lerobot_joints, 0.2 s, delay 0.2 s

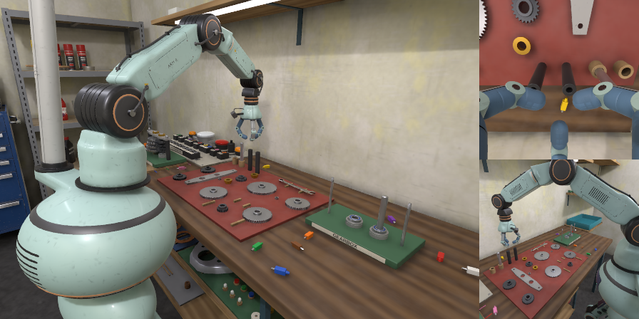R joints -6 48 66 -1 60 -39, 624 64 956, 0 -1 -100, 70 71 0, 30, tips 0 -23 133, 20 11 132, -20 12 132. Torso joints 305. Base. Camera -362 -630 1246, 76 58 -30, 61 -79 1
{"j1.pos": -5.9, "j2.pos": 47.9, "j3.pos": 66.4, "j4.pos": -1.1, "j5.pos": 60.2, "j6.pos": -38.8, "grip.pos": 21, "thumb_x.pos": 0.0, "thumb_y.pos": -23.2, "thumb_z.pos": 132.7, "index_x.pos": 20.2, "index_y.pos": 11.4, "index_z.pos": 132.4, "middle_x.pos": -20.0, "middle_y.pos": 11.8, "middle_z.pos": 132.3, "t1.pos": 305.4, "forward.pos": 0.0, "left.pos": 0.0, "turn_left.pos": 0.0}

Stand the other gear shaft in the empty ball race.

{"j1.pos": -11.0, "j2.pos": 54.8, "j3.pos": 54.7, "j4.pos": -1.4, "j5.pos": 64.6, "j6.pos": -33.2, "grip.pos": 21, "thumb_x.pos": 0.0, "thumb_y.pos": -23.8, "thumb_z.pos": 132.7, "index_x.pos": 20.2, "index_y.pos": 11.1, "index_z.pos": 132.0, "middle_x.pos": -20.4, "middle_y.pos": 11.4, "middle_z.pos": 132.4, "t1.pos": 305.4, "forward.pos": -0.1, "left.pos": -0.1, "turn_left.pos": 0.0}
